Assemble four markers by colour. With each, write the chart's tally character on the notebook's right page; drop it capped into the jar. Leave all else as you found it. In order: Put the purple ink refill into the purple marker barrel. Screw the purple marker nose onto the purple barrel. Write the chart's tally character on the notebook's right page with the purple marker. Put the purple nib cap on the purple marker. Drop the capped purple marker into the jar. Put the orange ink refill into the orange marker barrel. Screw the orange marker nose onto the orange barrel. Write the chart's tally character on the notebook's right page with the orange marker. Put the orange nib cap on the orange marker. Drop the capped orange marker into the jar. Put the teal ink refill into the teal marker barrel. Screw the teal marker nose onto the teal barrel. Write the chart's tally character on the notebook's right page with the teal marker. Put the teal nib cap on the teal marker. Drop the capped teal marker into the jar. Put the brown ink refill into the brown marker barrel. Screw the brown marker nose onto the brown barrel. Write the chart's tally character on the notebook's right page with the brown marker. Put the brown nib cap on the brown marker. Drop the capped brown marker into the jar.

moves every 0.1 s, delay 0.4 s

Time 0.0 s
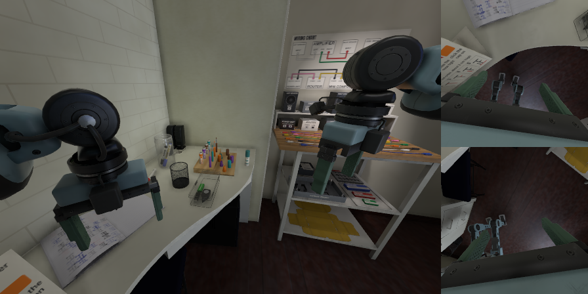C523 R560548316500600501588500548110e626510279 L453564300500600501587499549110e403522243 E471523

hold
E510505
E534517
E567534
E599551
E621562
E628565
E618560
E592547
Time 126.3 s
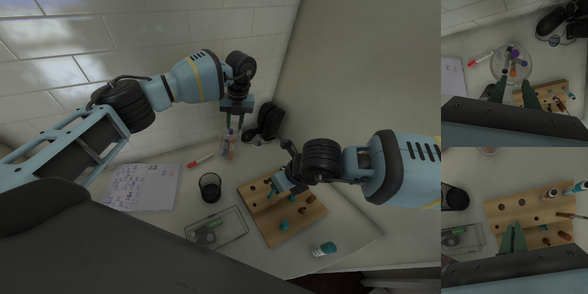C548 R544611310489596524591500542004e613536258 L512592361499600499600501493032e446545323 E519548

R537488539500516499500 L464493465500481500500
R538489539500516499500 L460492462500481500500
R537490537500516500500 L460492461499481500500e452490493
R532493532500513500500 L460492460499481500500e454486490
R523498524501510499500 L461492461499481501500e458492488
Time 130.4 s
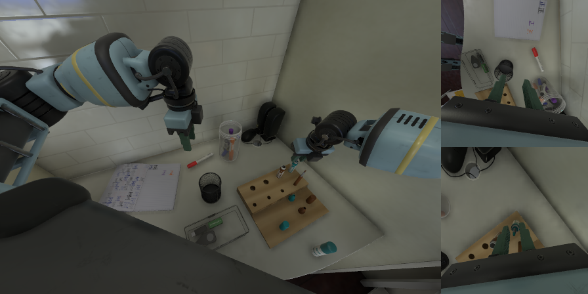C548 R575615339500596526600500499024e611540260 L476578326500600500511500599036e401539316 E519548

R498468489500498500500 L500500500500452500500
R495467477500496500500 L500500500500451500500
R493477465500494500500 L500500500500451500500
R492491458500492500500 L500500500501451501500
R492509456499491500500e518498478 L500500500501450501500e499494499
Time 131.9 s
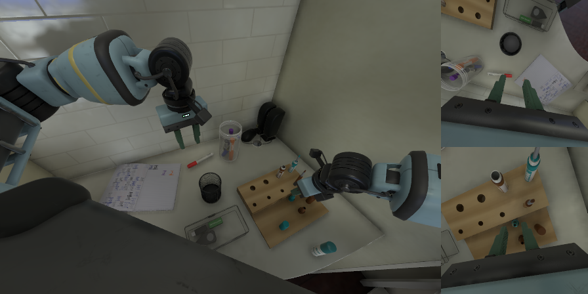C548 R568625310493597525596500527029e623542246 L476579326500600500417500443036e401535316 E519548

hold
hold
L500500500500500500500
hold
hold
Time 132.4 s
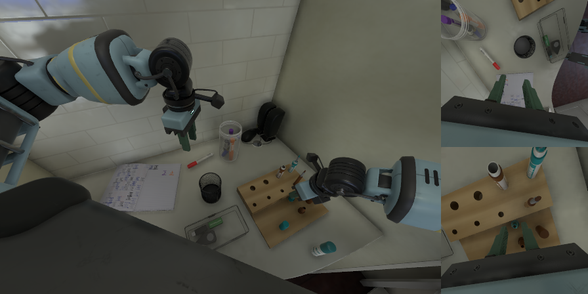C548 R568628310493597525596500529029e623545247 L476579326500600500475500403036e400534316 E519548

R500504501500494500500
R500509501500489501500
R499515500500491501500
R500520500
R500520500e496508506
R500517499 Le501497500
R500510500
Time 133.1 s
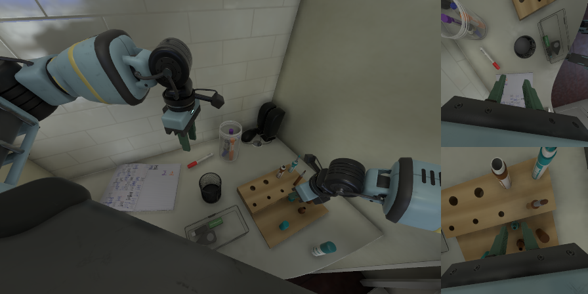C548 R568631310490596524592500538029e623546246 L476579326500600500476500403036e400534316 E519548

hold
R500501500
R499501500500500500470
hold
hold
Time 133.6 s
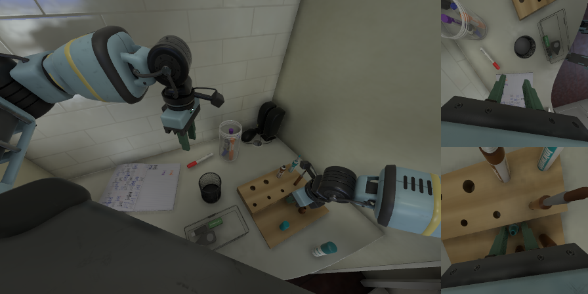C548 R568638310489596524592500540029e622549248 L476578325500600500476500403036e400532315 E519548

hold
R500498500
R500489500
R501477500
R501463500499502500500
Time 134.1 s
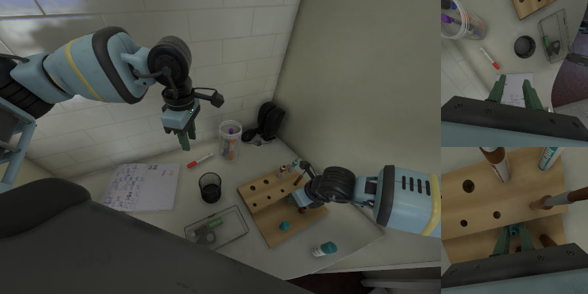C548 R568639310489596524592500540019e621549248 L476578325500600500476500403036e400532315 E519548

R501453501499505500500
R502451509500507499500
R504455517500508499500
R506459525499508500500e493477507
R507464532500508500500
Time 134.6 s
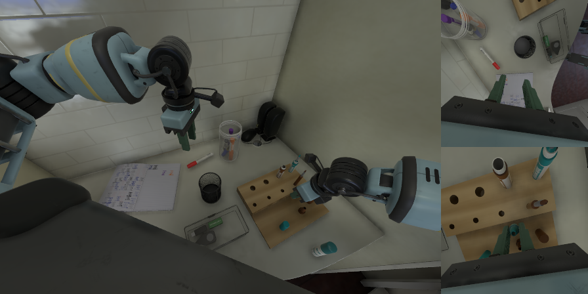C548 R568626310490596524593500537019e623544246 L476578325500600500476500403036e400532315 E519548

R508474538500508500500
R508485541500508500500
R508497540500507500500
R507507534501506500500
R505510520
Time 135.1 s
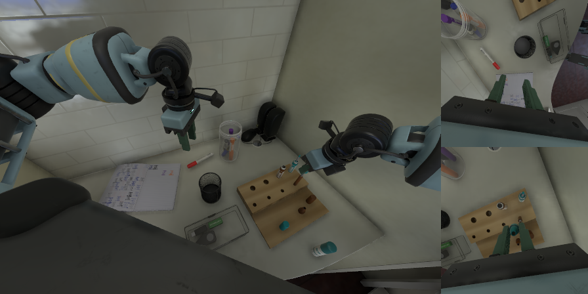C548 R572603324494597525598500522019e619532250 L476578326500600500476500403036e400533315 E519548

R502507507
hold
R500501500
R500501500
hold
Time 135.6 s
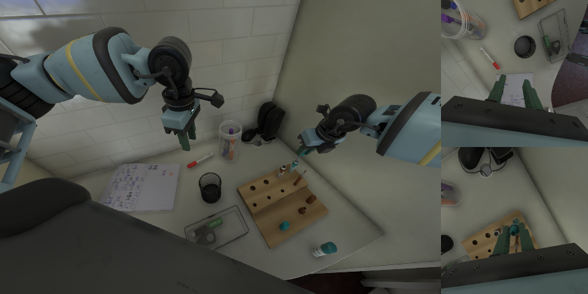C548 R575604338496597526599500513019e613534258 L476578326500600500476500403036e400532315 E519548

hold
hold
R500510500
R500519500
R500522500
R500519500
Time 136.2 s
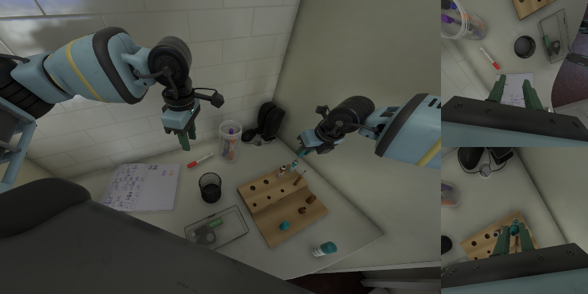C548 R575605338496596526599500514019e613535258 L476578326500600500476500403036e400532315 E519548

R500514499
R500509500
R500505500e499499501
R500504500
R500502500
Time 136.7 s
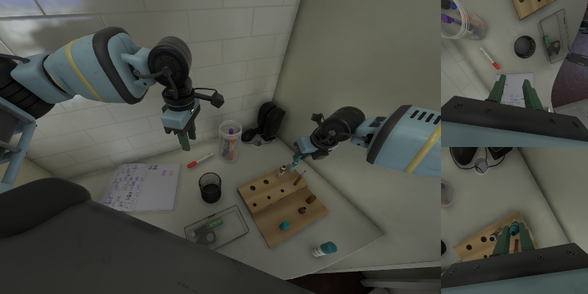C548 R575613338496597526599500514019e612539259 L476578326500600500476500403036e400533315 E519548

R500503500
hold
hold
R500501500500508500500
R500501500500516500500
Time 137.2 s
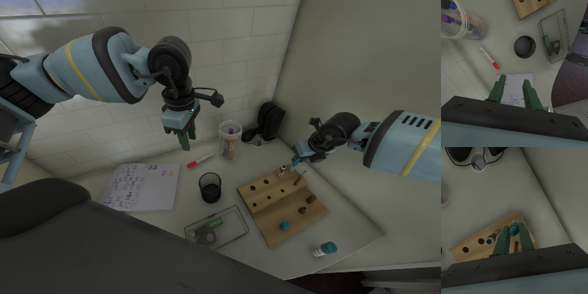C548 R575616338496596526599500514019e612540259 L476578325500600500476500403036e400532315 E519548

R500501500500518500500
R500499500500517500500
R500490500500511499500
R500477500500504500500 L501499500
R499463499 L503497498498499498500
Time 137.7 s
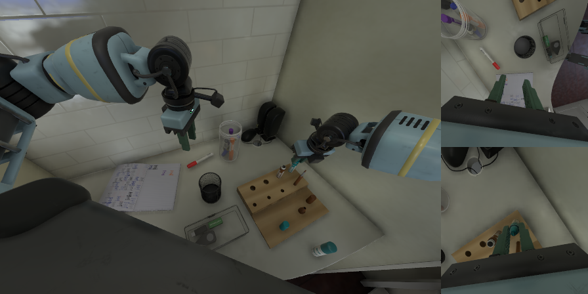C548 R575616338499596527600500502019e611540260 L476578326500600500476500403036e400532315 E519548

R498456498500500503500 L506495497495497494500
R493462495501501507500 L509493495492495490500
R489471491502502512500e513491485 L512492494489494488500
R486478488502502515500e516494481 L514490494488493488500
R485480487503502517500 L515489494488493487500
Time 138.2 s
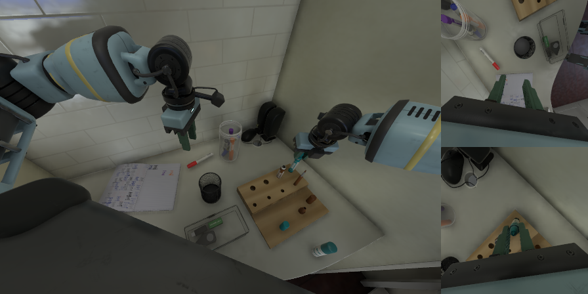C548 R574604338503596527599501486019e612533259 L477577325503600498477498403036e400533315 E519548

R484482486503503518500 L515489493488493487500
R484482486503503519500 L514489494488493487500
R483482487503502519500 L514489494488493487500
R484482487503503518500 L514488495489493486500
R484481486503503518500 L514488495489493486500
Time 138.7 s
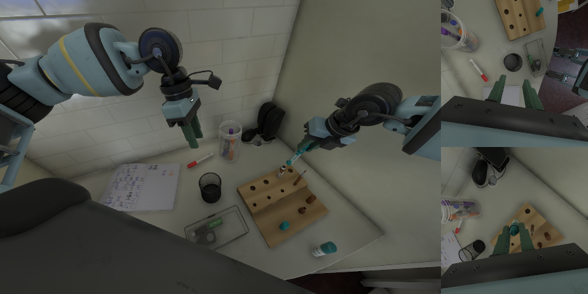C548 R569591333483594531596523483019e618530251 L483573322524595481485484402036e397536314 E519548

R484480486503502518500 L513487495488493487500
R485480487503502518500 L514487495488494487500
R485480487503503518500 L514487495488494487500
R485480486503503518500 L513487495488493487500
R486480486503502518500e509507480 L513487495488493487500
